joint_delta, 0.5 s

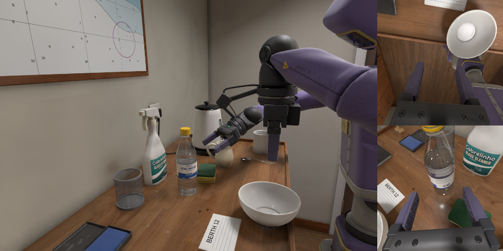R joints 75 30 -84 100 -147 34 -134, 465 52 1017, 63 64 -44, 71 -70 0, 68. L joints 95 77 -64 120 104 -113 -132, 277 264 1101, 0 0 -100, 3 -100 0, 48. Torso joints 396. Camera 273 696 1259, 37 -89 -25, -92 -38 -4

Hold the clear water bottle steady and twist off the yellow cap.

R507401481341524436468500 L500500500499500500499500
